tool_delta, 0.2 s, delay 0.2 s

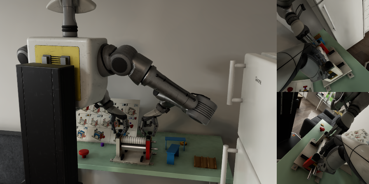R 65 552 1450, 1 100 0, -98 1 19, 30, tips 15 27 134, 26 73 135, 7 74 135, -11 44 71. L -104 553 1481, 0 100 0, -98 0 20, 30, tips 15 -28 134, 26 -74 135, 6 -73 135, -11 -44 71. Base. Camera 707, 0 21 98, 100 -1 0

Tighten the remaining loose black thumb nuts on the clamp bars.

R463502500499501498501t500499500m500500500r500500500 L463500501500499499501t500500500i500500500r500500500 B500500500
